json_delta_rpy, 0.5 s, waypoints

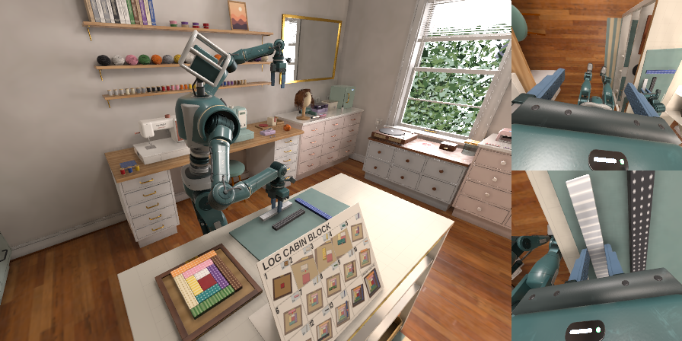R 257 -373 889, 0 0 -100, 29 -96 0, 29. L 513 117 1385, 0 0 -100, 0 -100 0, 110. Base. Camera -212 -1173 1555, 37 81 -45, 91 -41 0

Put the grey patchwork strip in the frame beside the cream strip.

{"right": {"position": {"x": -38.5, "y": -34.9, "z": 27.5}, "rotation": {"roll": 0.1, "pitch": 0.2, "yaw": -8.0}, "grip": 0.21}, "left": {"position": {"x": -0.1, "y": 0.1, "z": 0.0}}, "base": {"forward": 0.2, "left": 0.0, "turn_left": 0.0}}
